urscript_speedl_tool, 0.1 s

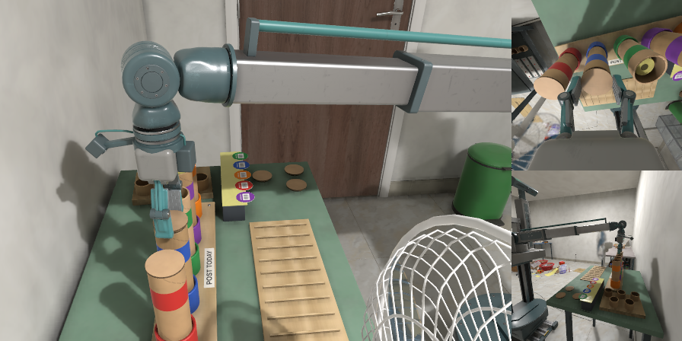R -135 390 511, 0 100 -1, 8 1 100, 52. Base. Camera 599, 0 51 86, 100 0 0

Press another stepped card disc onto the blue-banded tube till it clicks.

speedl(in_tool([-0.002, -0.001, 0.030, 0.00, 0.00, 0.00]), a=5)
rq_move(143)
set_base([0.000, 0.000, 0.00])
